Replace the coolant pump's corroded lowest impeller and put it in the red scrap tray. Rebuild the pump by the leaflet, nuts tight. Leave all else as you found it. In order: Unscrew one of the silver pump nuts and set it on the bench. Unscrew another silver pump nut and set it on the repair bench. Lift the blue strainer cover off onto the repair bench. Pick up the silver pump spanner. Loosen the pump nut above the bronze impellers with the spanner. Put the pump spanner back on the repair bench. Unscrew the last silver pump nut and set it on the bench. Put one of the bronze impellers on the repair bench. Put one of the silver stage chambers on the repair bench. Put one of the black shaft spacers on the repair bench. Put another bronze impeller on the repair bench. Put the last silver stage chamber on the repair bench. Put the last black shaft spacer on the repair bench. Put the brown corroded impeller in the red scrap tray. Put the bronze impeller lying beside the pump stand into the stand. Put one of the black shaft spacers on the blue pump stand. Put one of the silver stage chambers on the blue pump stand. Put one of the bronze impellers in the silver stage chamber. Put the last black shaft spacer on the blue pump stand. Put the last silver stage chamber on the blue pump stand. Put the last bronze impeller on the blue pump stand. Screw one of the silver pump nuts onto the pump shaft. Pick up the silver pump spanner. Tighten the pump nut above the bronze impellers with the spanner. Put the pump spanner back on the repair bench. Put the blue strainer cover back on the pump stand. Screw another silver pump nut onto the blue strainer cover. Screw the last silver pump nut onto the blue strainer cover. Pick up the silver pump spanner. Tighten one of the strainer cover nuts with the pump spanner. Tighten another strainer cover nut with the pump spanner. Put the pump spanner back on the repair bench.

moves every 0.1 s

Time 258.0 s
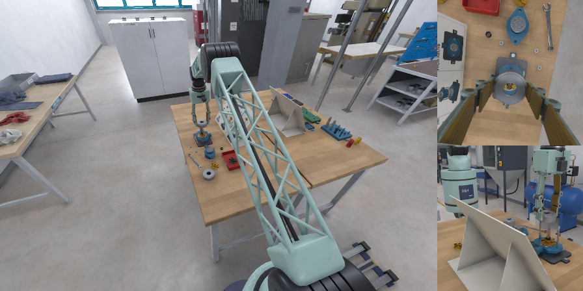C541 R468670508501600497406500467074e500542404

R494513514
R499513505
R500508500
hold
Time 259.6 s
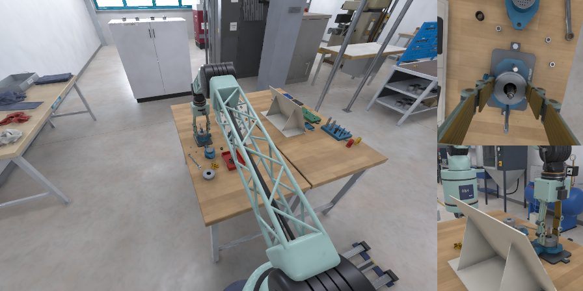C541 R467695511500600499406500467074e498559410

R500504499
hold
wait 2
R500501500500500500512
hold
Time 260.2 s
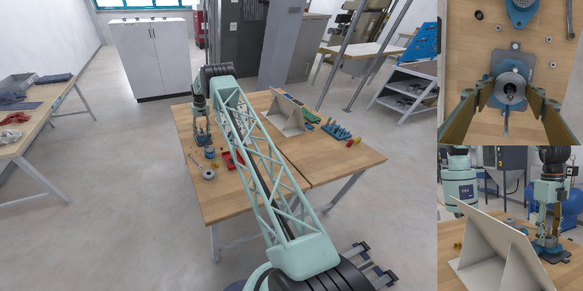C541 R467696511500600500406500467074e498559410

hold
hold
R500500500
hold
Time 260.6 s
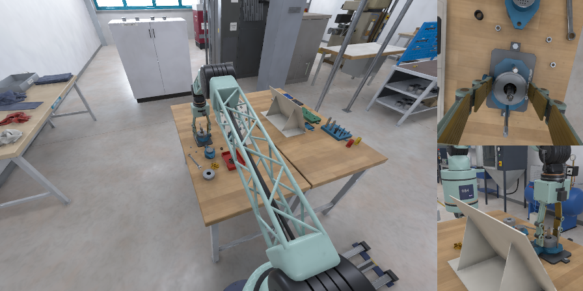C541 R467696511500600500406500467086e498559410

R500494500
R500483500
R500469500
R500457500
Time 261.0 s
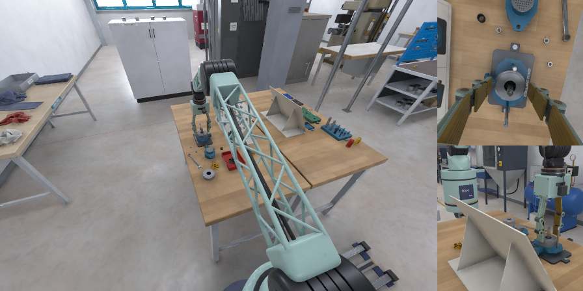C541 R467689511500600500406500467086e498554408

R500457500
R500465500
R505477498
R513484495499501500500
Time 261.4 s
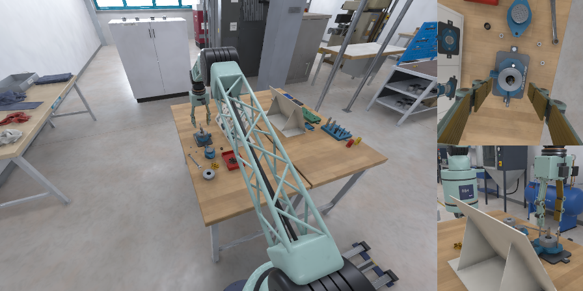C541 R468674511500600500406500467086e500545405

R526489489500503500500
R539493484500505500500
R547494479499506500478
R549496479499506500500
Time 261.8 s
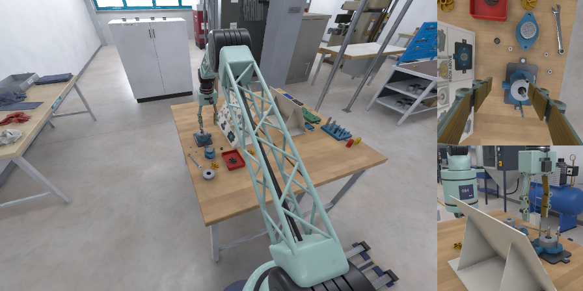C541 R483670504500600501404500473084e508531402

R549498479499506500500
R549497478498505500500
R549498478498505499500
R550500479498506499500
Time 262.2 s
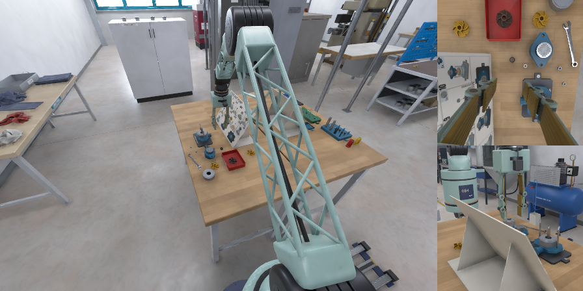C541 R505669494499600501402499481064e521518397

R550501479499506499500
R550503479499506499500
R549505478498506499500
R549508479498505499500
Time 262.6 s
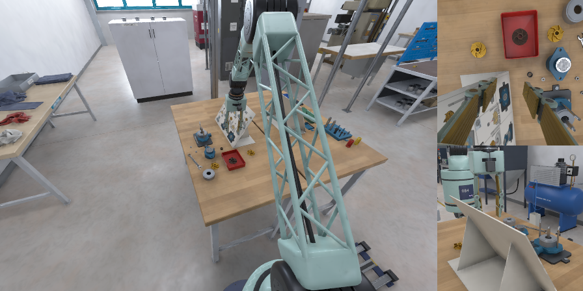C541 R527671485499600501400499490064e534510394

R548512480499505499500
R546517479499505499500
R543525481499505498500
R539532483499505498500
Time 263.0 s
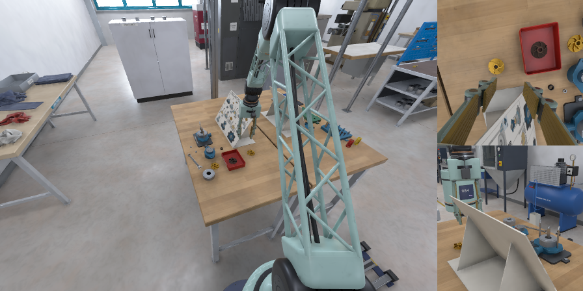C541 R547678476499600501400499498064e546509393

R531538486499504499500
R523543490499503499500
R513539494
R506530497
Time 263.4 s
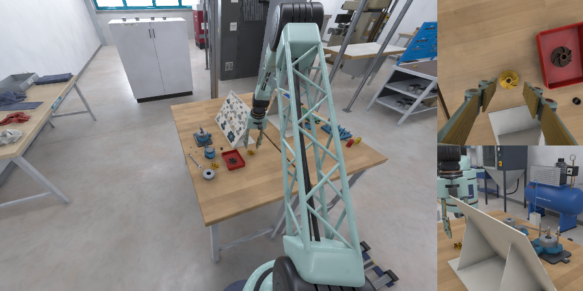C541 R557694471499600500400499503064e553518399

R502517499
hold
hold
hold
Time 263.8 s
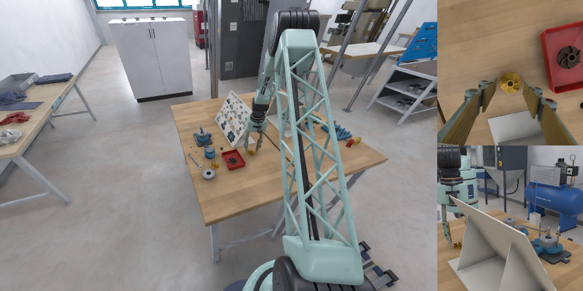C541 R558700471500600500400500503064e553521401

hold
R499508500500501500500
R499515499
R500517500
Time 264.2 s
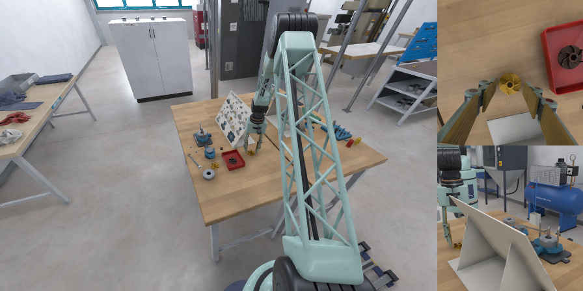C541 R558702471500600500400500503064e553523402

R500511500
R500505500
hold
hold
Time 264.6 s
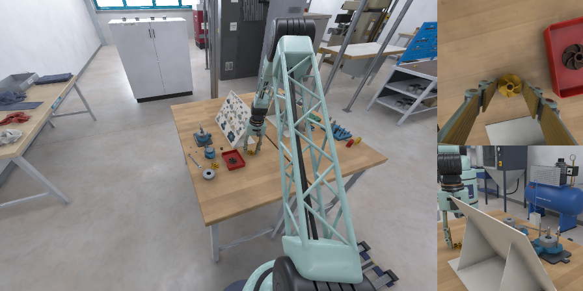C541 R558707471500600500400500503064e553526403

R500499499500500500479
R500500500
hold
hold
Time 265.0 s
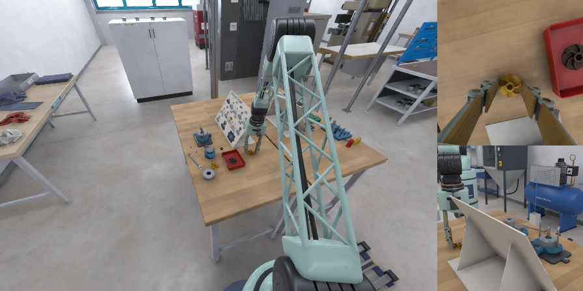C541 R558706471500600500400500503050e553526403

hold
hold
R500500500500500500491
hold
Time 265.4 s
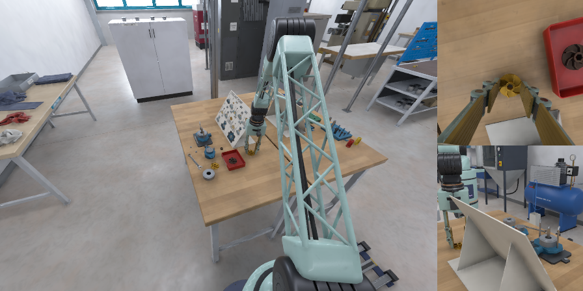C541 R558706471500600500400500503049e553526403

hold
R499489500
R498477501
R493462503
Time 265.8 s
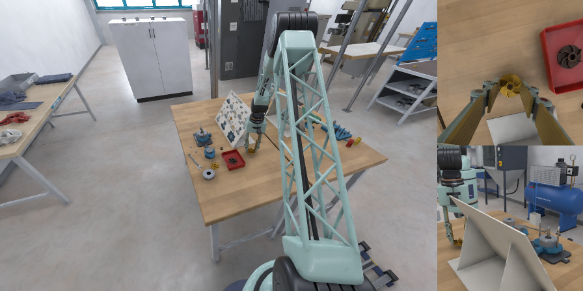C541 R557700471500600500400500503049e553522401

R486455506
R477455510
R470459514
R463466517
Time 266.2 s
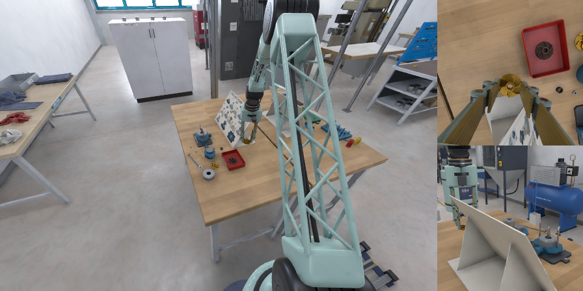C541 R546681476500600500400500503049e546511395

R458472518
R455478520
R453482521
R452487522
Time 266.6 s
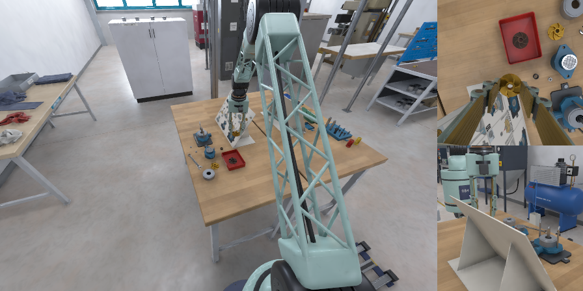C541 R526671485501600499400501503049e534511395

R452490522
R451493521
R451495521
R451497522
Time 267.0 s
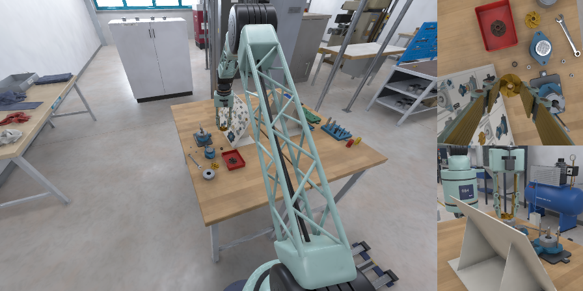C541 R505668494501600498400501503049e522518397

R451499522
R451500522
R451502522502499501500
R450504522
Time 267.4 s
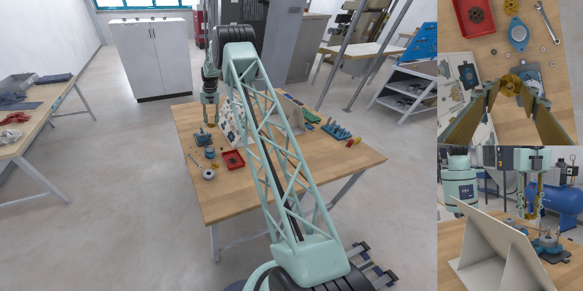C541 R484668504501600498400501503049e510530402

R452505521
R460509518
R471512514
R484514508
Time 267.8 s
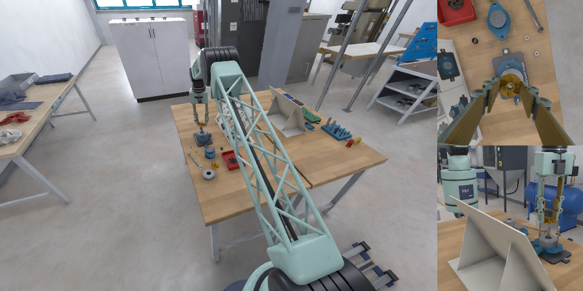C541 R468672511501600499400501503049e499545405

R495513503
R501507501
R501502500
hold
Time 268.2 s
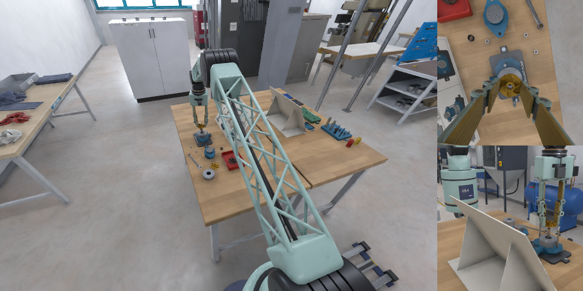C541 R467675511500600500400500503049e499547406

hold
R501501500
R501503500500499500500
R500507500
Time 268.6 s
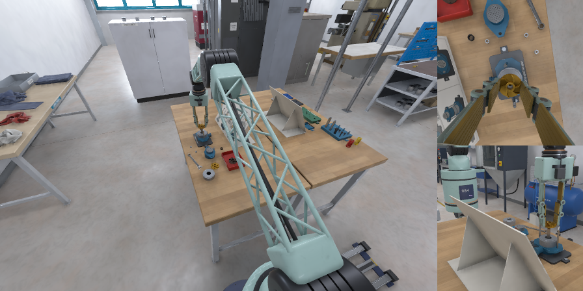C541 R467676511500600500400500502049e499547406

R500510500
R500511500
R500513500
R500518500
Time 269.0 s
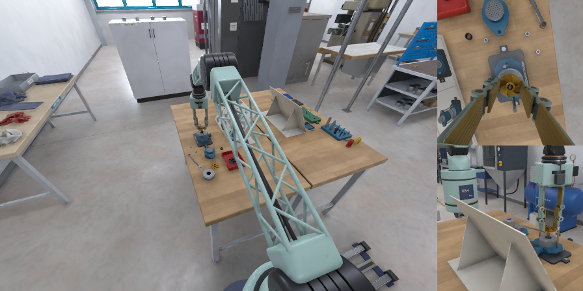C541 R467682511500600500400500502049e499550407

R500522500
R500519500
R500512500
R500506500
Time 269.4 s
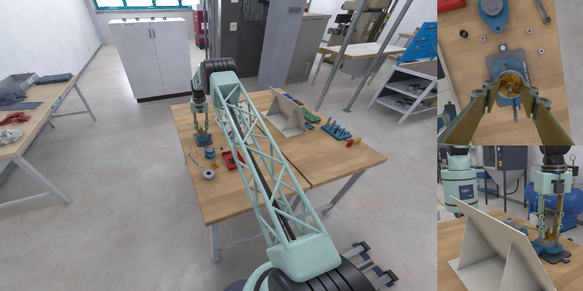C541 R467689511500600500400500502049e498555409

hold
hold
R500500500500500500513
hold
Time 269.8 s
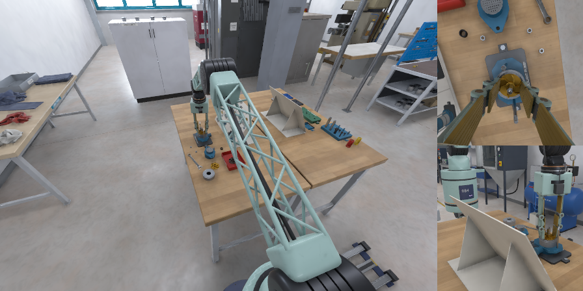C541 R467689511500600500400500502051e498555409

hold
hold
R500495500
R500486500
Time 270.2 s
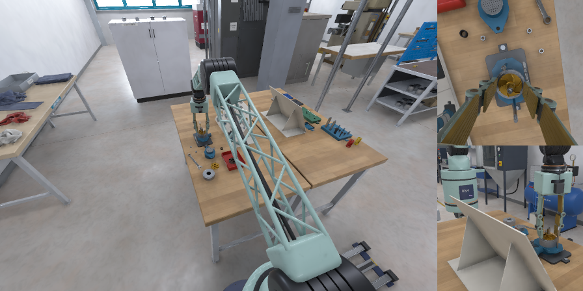C541 R467688511500600500400500502062e498554408

R500474500
R500466500
R502466499
R505474496499499500500
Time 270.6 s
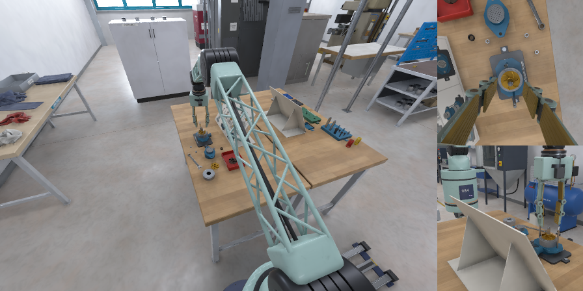C541 R468674511500600501400500502062e499546406

R512483491499496500500
R523488482499493500500
R533491475500492500470
R538495471499491500500
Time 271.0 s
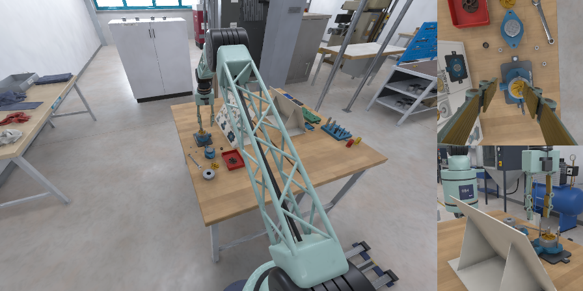C541 R479670502500600501400500491062e505532401

R539500469499489500500
R539506470499489499500
R537513471498490499500
R534522474498491499500
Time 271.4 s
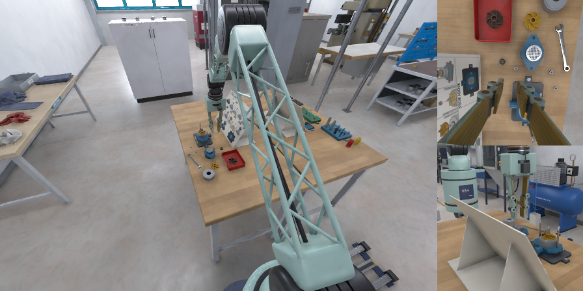C541 R496674489499600502403499475032e514518396

R529531478498492499500
R522539482498494499500
R515545489499496499500
R508545494
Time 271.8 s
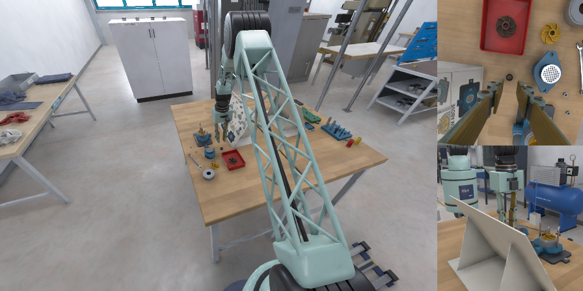C541 R504691482499600500406499467032e519522399

R504537497
R501527499500500499500
R500515499
hold
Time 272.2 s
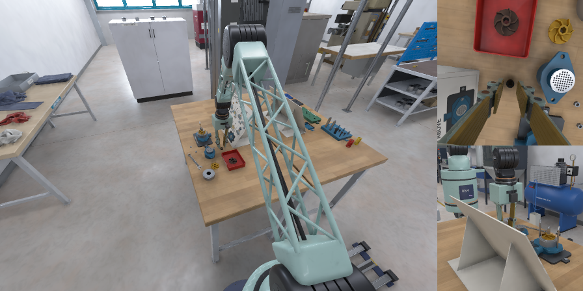C541 R505702482500600500406500467032e518530403

hold
R500500500
hold
R500504500
R500510500
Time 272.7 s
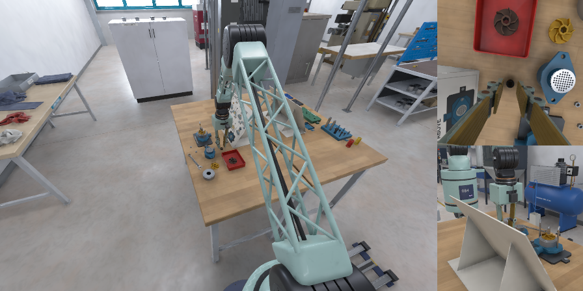C541 R505702482500600500406500467032e518530404

R500514500
R500514500
R500508500
R500503500
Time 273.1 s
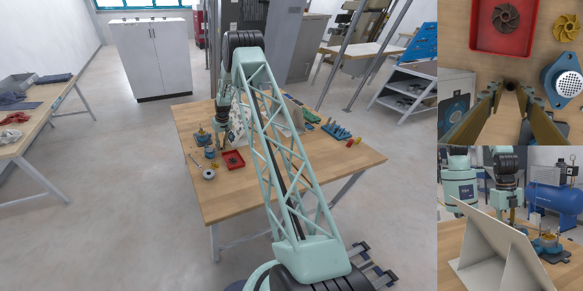C541 R505707482500600500406500467032e518534405

hold
hold
hold
R500500500500500500482
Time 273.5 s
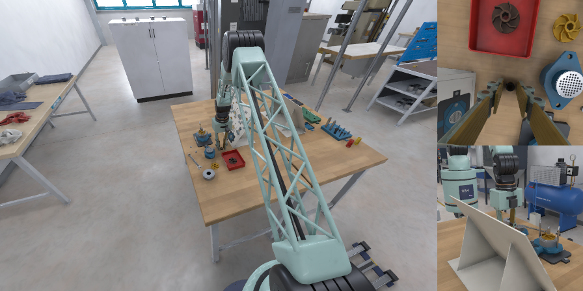C541 R505707482500600500406500467032e518534405

hold
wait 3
R500500500500500500492
hold
hold
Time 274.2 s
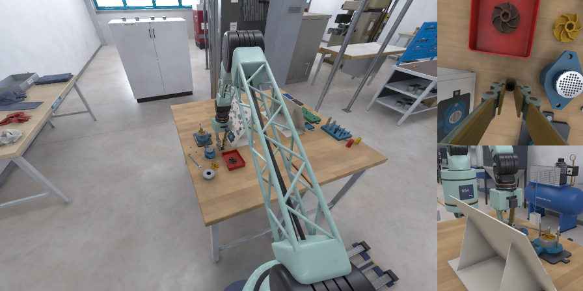C541 R505708482500600500406500467020e518534405

R500489500
R499477501
R497461502
R493454505
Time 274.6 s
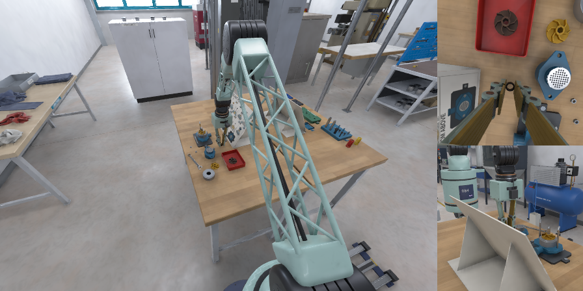C541 R504695482500600501406500467019e518527402

R488451509
R483453513
R475459520
R469465524
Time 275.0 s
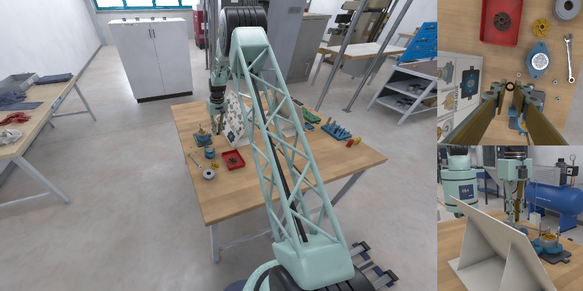C541 R495675489500600500406500467019e515519397

R464475529
R460485531
R458494533
R458500533
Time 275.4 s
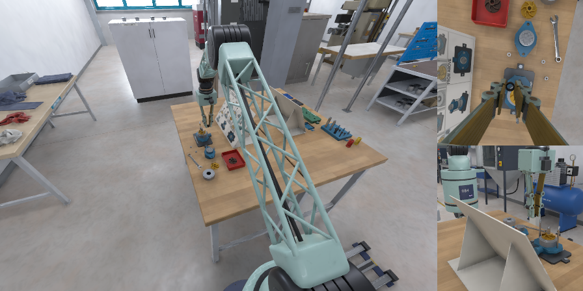C541 R478669502501600498406500467019e506530401

R463508529
R470514524
R482517515
R493517507
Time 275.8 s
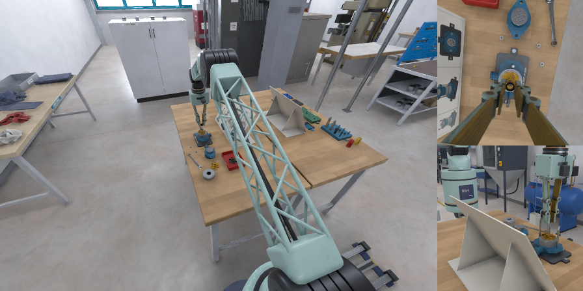C541 R468674511501600498406501467019e499547406

R499511502
hold
hold
hold
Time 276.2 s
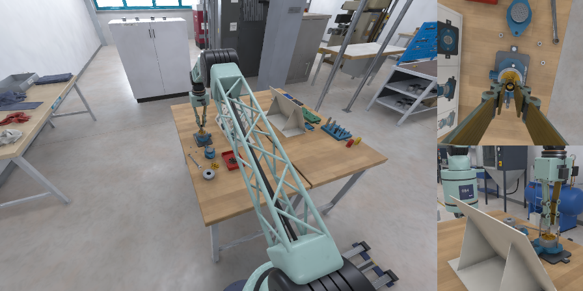C541 R467676511500600500406500467019e499547406

R500502501
R500504501
R500508500
R500511500
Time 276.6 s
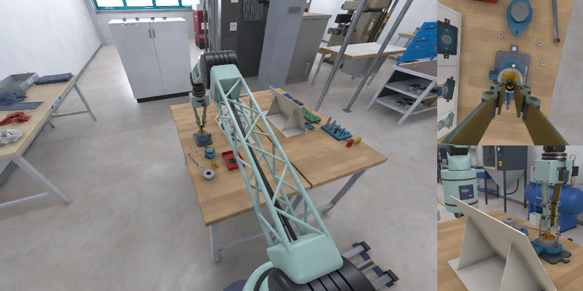C541 R467678511500600500406500467019e499548407

R500514500
R500516500
R500516500
R500514500
